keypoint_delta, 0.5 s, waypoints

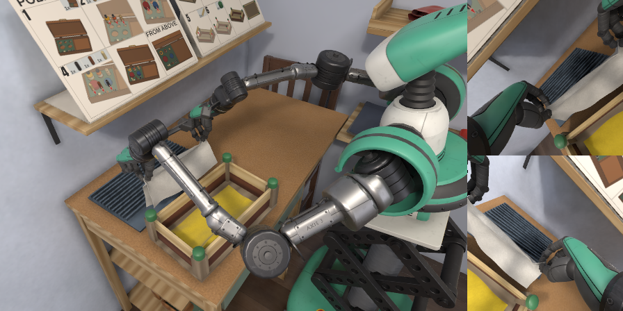R -95 594 779, 1 100 1, -85 0 53, 0, tips 17 46 122, 23 60 124, 3 45 122, -10 43 56, -22 42 51. L -231 593 610, 1 100 -1, 67 -1 -74, 0, tips 17 -43 123, 23 -57 124, 4 -52 125, -10 -42 56, -22 -41 51. Base. Camera 1585, 0 65 76, 100 0 0

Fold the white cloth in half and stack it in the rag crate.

R501521500499500500499500500t501517491i499493498m502495497r500500500l500500500 L500521500t501482491i498506498m501510495r500500500l500500500 B500500500
